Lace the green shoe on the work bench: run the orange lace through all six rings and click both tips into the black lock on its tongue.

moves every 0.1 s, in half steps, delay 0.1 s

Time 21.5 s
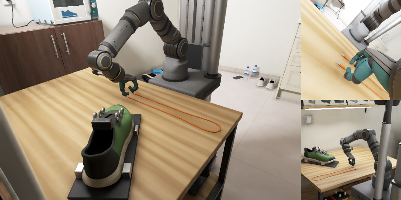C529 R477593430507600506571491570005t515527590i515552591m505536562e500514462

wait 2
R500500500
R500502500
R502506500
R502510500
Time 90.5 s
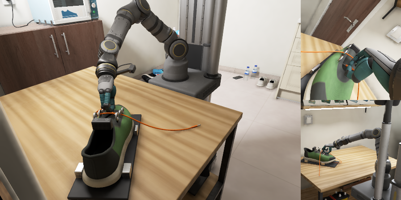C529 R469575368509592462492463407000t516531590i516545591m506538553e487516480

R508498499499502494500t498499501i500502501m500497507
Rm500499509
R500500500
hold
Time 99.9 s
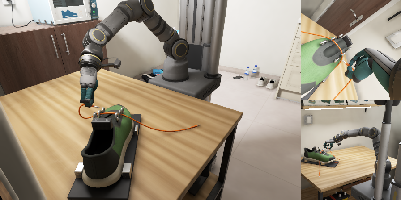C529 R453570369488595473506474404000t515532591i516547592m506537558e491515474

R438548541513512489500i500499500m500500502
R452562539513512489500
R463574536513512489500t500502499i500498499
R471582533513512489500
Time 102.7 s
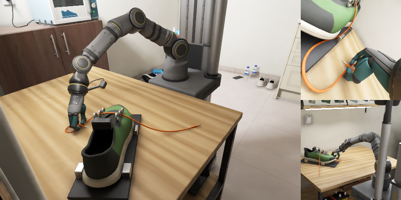C529 R437599382499600492488492401005t515526590i515553592m506536562e482526471

hold
hold
hold
hold
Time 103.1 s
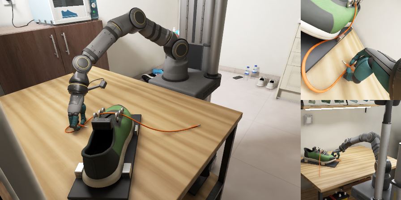C529 R437599382499600492488492401005t515527590i515553592m506536562e482526471

hold
hold
hold
Rt499494503
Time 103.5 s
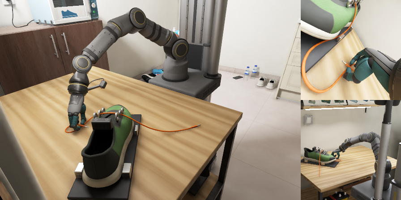C529 R437599382499600492488492401005t515527591i515553592m506536562e482526471

hold
Rt499494502
hold
hold
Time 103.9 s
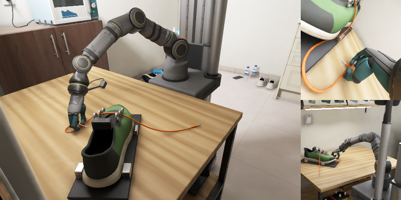C529 R437599382499600492488492401006t515526590i515553592m506536562e482526471

Rt499495502
hold
Rt499495501
hold
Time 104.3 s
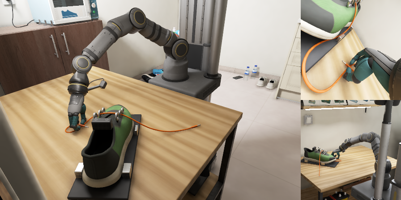C529 R437599383499600492488492401006t515526590i515553592m506536562e482526471

Rt500496501
Rt500497500
hold
hold
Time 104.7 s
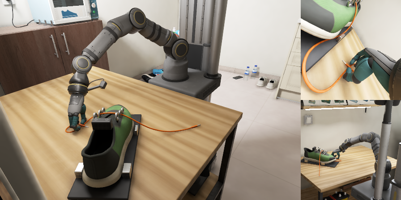C529 R437599383499600492488492401007t515525588i515553592m506536562e482526471

hold
hold
hold
R498498502
R496494502500502502500t499497501
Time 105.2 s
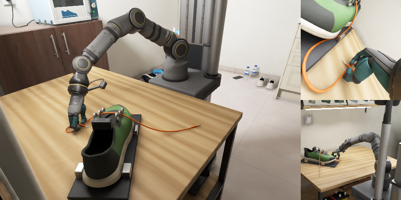C529 R437599383499600492488492401007t515525588i515553592m506536562e482526471

R488492505501506508500
R483494506501510512500t499496502
R484500506501508510500t500502502
R490504503501506508500
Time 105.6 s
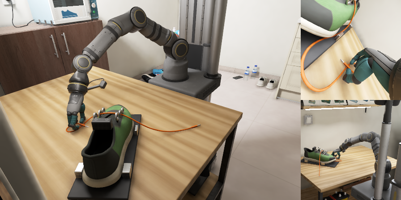C529 R435598383495600492485492401010t514522589i515553592m506536562e483525471

Rt501504501
R498502500t501502499i501496498
Rt501508496i502490495m500500498
Rt501509495i502489494m500500497
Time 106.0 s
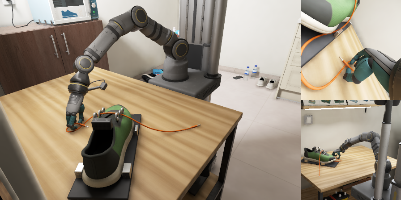C529 R434599384492599493483491402006t514525590i515552592m506536562e484524471

Rt501513494i502487493
Rt500497503i499503504m499500502
Rt499497502i499502503
Rt500503499i500496500m500500499
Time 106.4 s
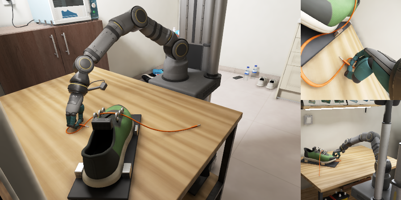C529 R434599384492599493483491402000t515531588i517544588m505536560e484524471

Rt501507497i501493497
Rt501509497i501492497
Rt500507498m500500497
hold
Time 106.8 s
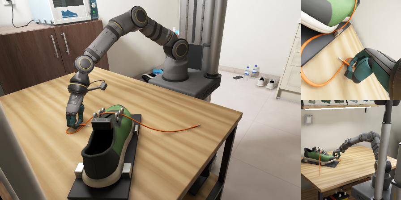C529 R434599384492599493483491402000t515532589i517542590m505536559e484524471

Rt500507497i500494497m500500497
Rm500500497
Rt500507497i500493496
Rt501508496i500493496m500500498
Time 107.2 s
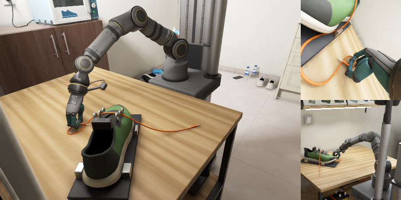C529 R434599384492599493483491402000t515533589i518541590m505536556e484524471

Rt501509496i501492496m500501498
Ri501492495
Rt501510495
Rt501511494i502491494m500501499
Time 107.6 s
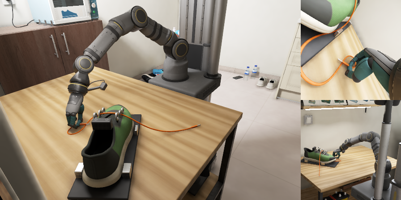C529 R434599384492599493483491402000t515533590i516541590m505537553e484524471

hold
Ri502490494
Rt501509495i502492495
Rt501508496
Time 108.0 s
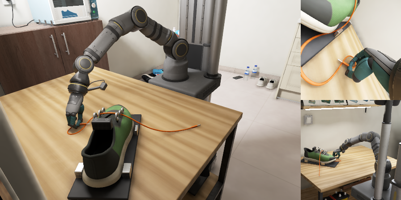C529 R434599384492599493483491402000t515533590i516541590m505538552e484524471

Rt501509496
hold
hold
hold
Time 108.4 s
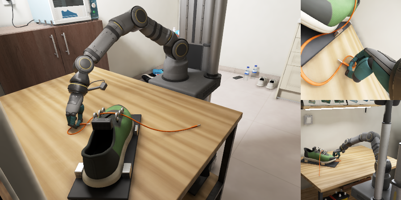C529 R434599384492599493483491402000t515533590i516541591m505538552e484524471

hold
hold
hold
R500490500
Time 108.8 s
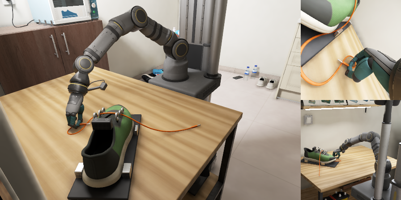C529 R434599384492599493483491402000t515533590i516541591m505538552e484524471

R500478500498498498500
R501452494491496495500t501509495
R505432485485494491500
R519420474475490489500t501510495
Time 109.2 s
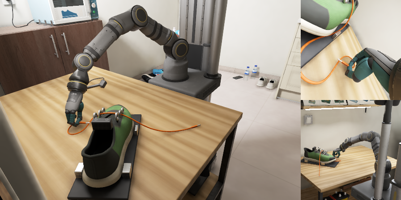C529 R434596383493599491484490402000t515533590i516541591m505538552e484523471

R537418466468486485500i502491494
R552428462466486485500t501511493i502490493
R561440464469486487500t502513492i503489492
R556458462475490491500t502515491i503487490
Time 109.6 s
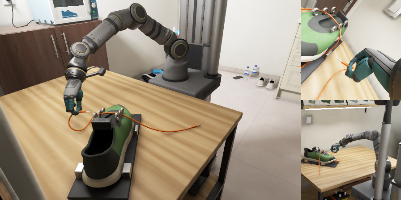C529 R440582377502597474489475404000t515534590i516541591m505538552e482522477

R547470465481492492500t502516490i503486489
R533484468t503518488i504484487
R520492476
R511498485
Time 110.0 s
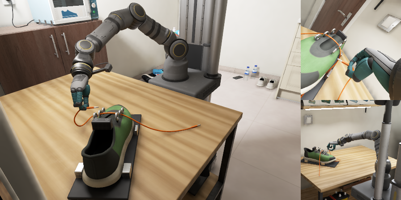C529 R449575371508592463493463407000t514534590i516541591m505538552e482522479

hold
hold
R500500500
hold
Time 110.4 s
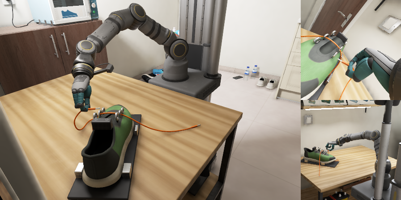C529 R451575369508592462493463407000t514535590i516541591m505538552e482522477

hold
hold
hold
hold
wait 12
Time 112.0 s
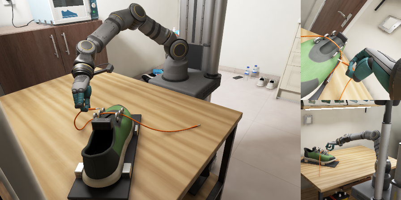C529 R451575369508592462493463407000t514535590i516541591m505538552e482522477

hold
hold
hold
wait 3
Ri504484486
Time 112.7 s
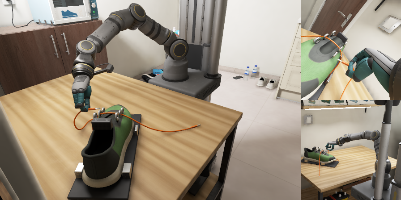C529 R451575369508592462493463407000t514535589i516541591m505538552e482522477

hold
hold
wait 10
R502500498500502498500
R503500494500504496500
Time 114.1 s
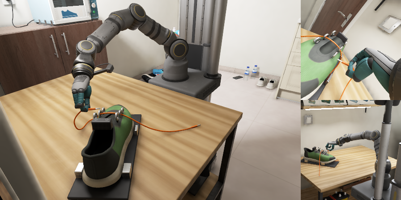C529 R451575369508592462493463407000t514535589i516541591m505538552e482522477

R505502491499508494500
R505502489500508496500
R505502493500506496500
R508500497
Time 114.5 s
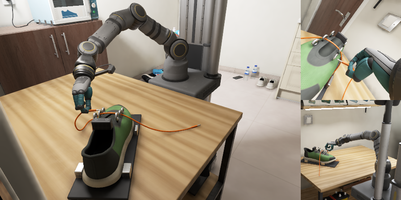C529 R452576367510592462488463408000t514535589i516541591m505538552e482522477

R508500499
R510500501
R512500501
R514500503
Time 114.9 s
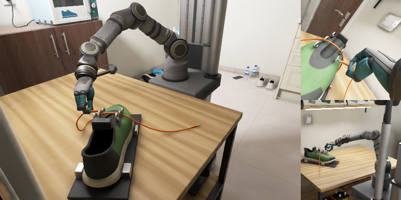C529 R453576367510592462487463408000t514535589i516541591m505538552e483522476

R514500503
R512500503
R514500501
R514500501
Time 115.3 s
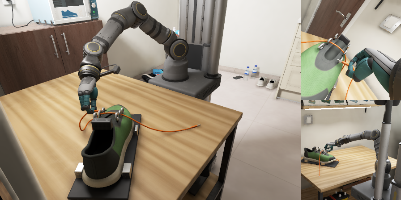C529 R456576367510592462487463408000t514535589i516541591m505538552e483521477

R514500501
R512500503
R512500503
R512500503
